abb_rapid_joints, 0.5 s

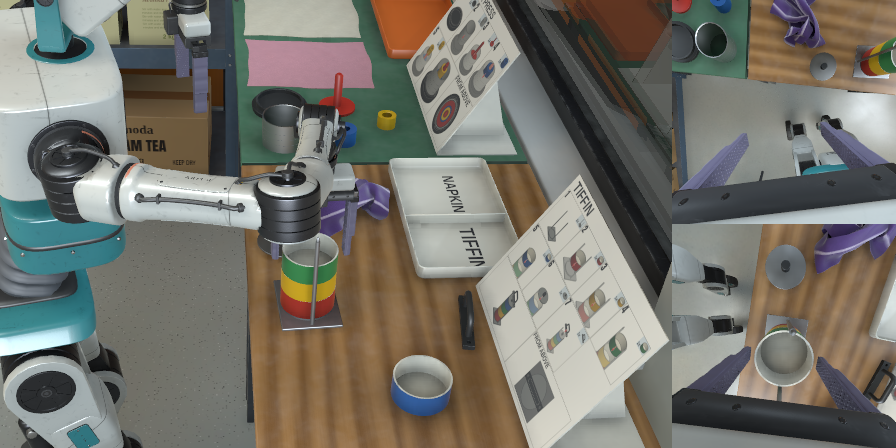R joints 98 38 -103 105 94 -81 -13, 445 -154 135, 0 0 -100, 98 -19 0, 116. L joints 108 54 -81 128 113 -101 77, 320 200 280, 0 0 -100, 0 -100 0, 128. Torso joints 384. Base. Camera -53 -1406 1222, 32 73 -61, 93 -35 7
T_ROB_R: MoveAbsJ [98.3,37.7,-103.3,104.7,94.3,-80.6,-13.3], vmax, fine, tool0;
T_ROB_R: g_MoveTo 116.1;
T_ROB_L: MoveAbsJ [107.8,54.3,-81.1,128.3,113.0,-101.4,77.2], vmax, fine, tool0;
T_ROB_L: g_MoveTo 128.0;
Set_torso [384.4];
Set_base [0.0,0.0,0.0];

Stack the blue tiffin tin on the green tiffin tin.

T_ROB_R: MoveAbsJ [103.3,34.5,-100.3,90.3,100.8,-87.3,-24.6], vmax, fine, tool0;
T_ROB_R: g_MoveTo 122.1;
T_ROB_L: MoveAbsJ [107.7,54.3,-81.1,128.3,112.9,-101.3,77.2], vmax, fine, tool0;
